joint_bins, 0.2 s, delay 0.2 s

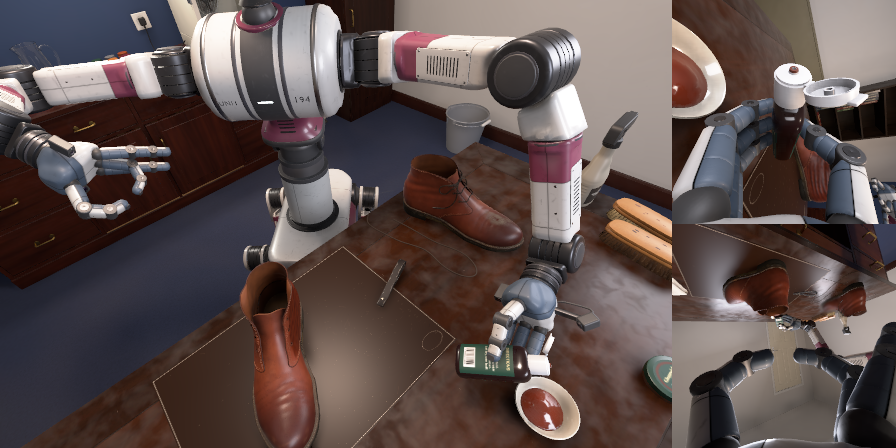R joints 118 75 87 120 -45 -52 -131, 509 -173 287, 14 82 -56, -97 22 7, 20, tips 0 -20 129, 23 103 129, 0 18 130, -23 103 129. L joints 125 42 -10 82 95 -72 -1, 670 435 89, 80 -56 -19, -9 -43 90, 23, tips 0 23 144, 23 -17 146, 0 -18 146, -23 -18 146. Torso joints 136. Camera 905 250 631, -69 -13 -71, -9 99 -9

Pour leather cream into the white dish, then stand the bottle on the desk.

128 128 128 128 128 128 128 40 128 128 128 128 128 128 128 128 128 128 128 128 145 129 103 143 130 132 79 16 128 128 128 128 128 128 128 128 128 128 128 128 128
